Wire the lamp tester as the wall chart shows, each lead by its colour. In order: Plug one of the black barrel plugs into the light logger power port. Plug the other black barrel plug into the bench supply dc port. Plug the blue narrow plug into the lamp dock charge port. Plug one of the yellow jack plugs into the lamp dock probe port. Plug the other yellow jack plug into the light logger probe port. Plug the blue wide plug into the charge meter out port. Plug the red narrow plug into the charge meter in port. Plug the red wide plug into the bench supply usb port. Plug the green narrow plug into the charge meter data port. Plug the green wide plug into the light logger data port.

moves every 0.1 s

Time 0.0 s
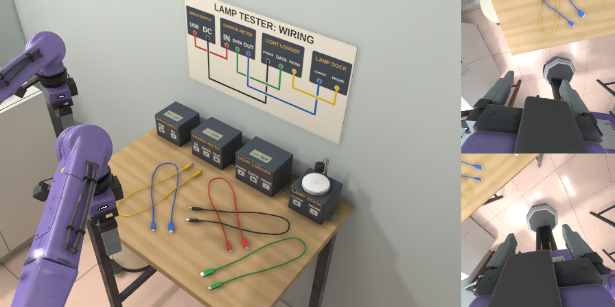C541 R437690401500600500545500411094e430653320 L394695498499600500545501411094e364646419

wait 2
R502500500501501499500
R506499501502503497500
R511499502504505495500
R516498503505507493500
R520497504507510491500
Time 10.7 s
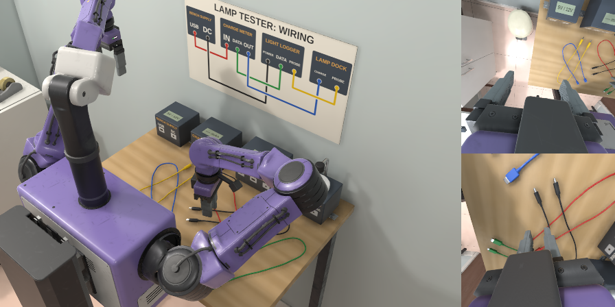C541 R484762482500600499531501595025e535678420 L411695569499600500576501435094e414646486

R458516523501475500500e481514542
R466512518501481500500
R480507511501489500500
R491503505
hold
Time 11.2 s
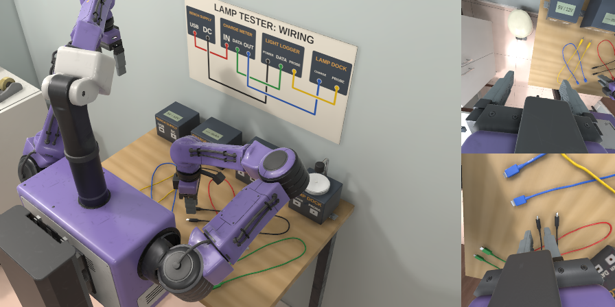C541 R473767488501600499510501599025e529682433 L411695570499600500576501435094e414646486

hold
hold
R502510500500501500500
R504521500
R505529500500502500500
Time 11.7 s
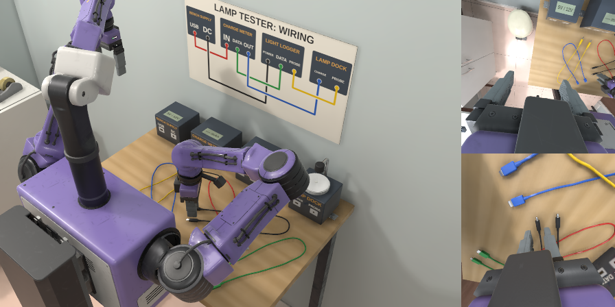C541 R473771488500600500511500599025e529684434 L411695569499600500576501435094e414646486

R505529500e504517505
R503525499
R501519499
R500511500
hold
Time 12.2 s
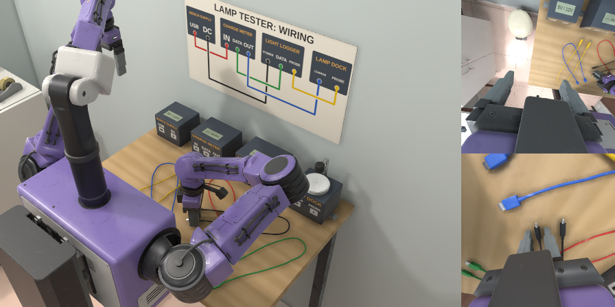C541 R474781488500600500512500599025e530689436 L411695569499600500576501435094e414646486

hold
R500499500500500500485
hold
hold
R500500500501500500497
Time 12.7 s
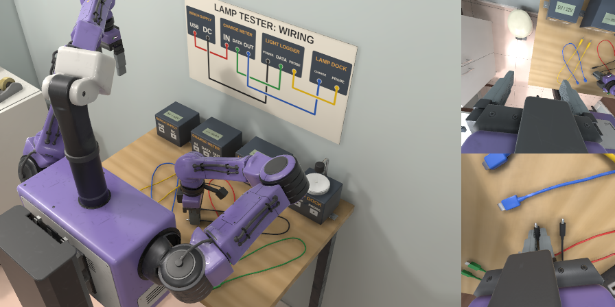C541 R474780488500600500512500599010e529689436 L411695569499600500576501435094e414646486

hold
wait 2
R500502500
R500504500
R500504500
R500504500499501500495
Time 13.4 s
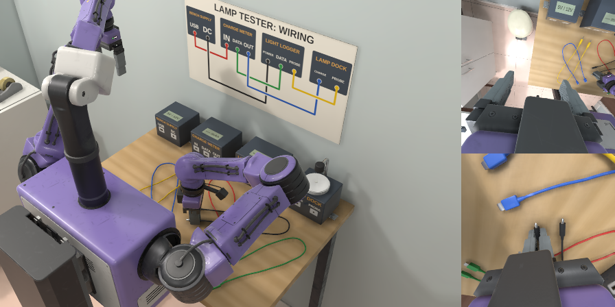C541 R474781488500600501512499599010e530690436 L411695569499600500576501435094e414646486

hold
R500503500
R500502500500500500500
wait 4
R500489500500504500500
R501475500500510500500e499484493
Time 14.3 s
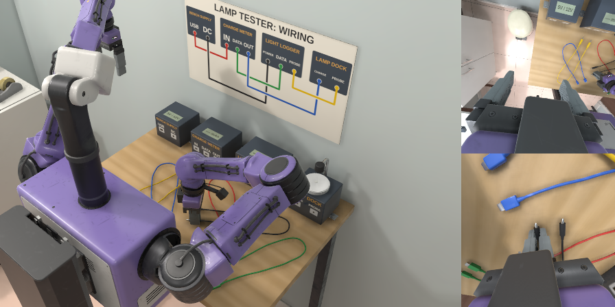C541 R474780488500600500514500599010e530689436 L411695569499600500576501435094e414646486

R503462504500525500500e496473490
R506461507499540500500e492469490
R511467515500549500500e489470492
R516477521500552500500e488476496
R519488525500552500500e487483501
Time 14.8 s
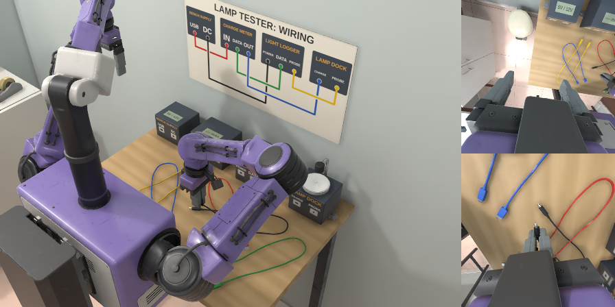C541 R478765493500600501568500574010e526676432 L411695569499600500576501435094e414646486

R521495527500552501500e486487505
R521499527500552500500e485490507
R522500527501552500500e484492509
R522500527501552500500e483494510
R523500529501552500500e483496512
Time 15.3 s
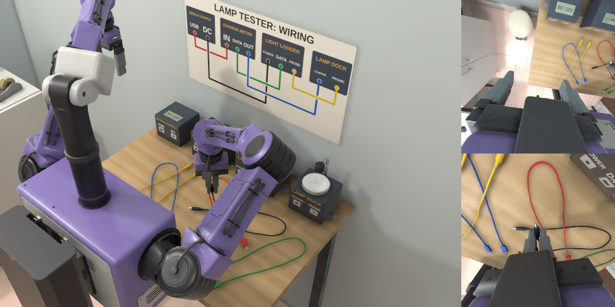C541 R488764505500600501600500498010e519672436 L411695569499600500576501435094e414646486

R525502532501552500500e482500515
R527505534501550499500e483506518
R526515532501537499500
R523523528501521499500
R518523522
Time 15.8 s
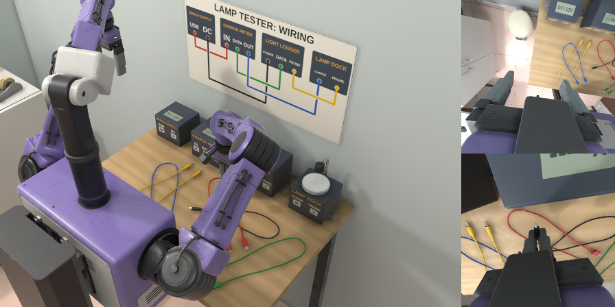C541 R500768519501600501577500437010e513677444 L411695569499600500576501435094e414646486

R513516516501502500500
R508508509
R503503503
hold
hold
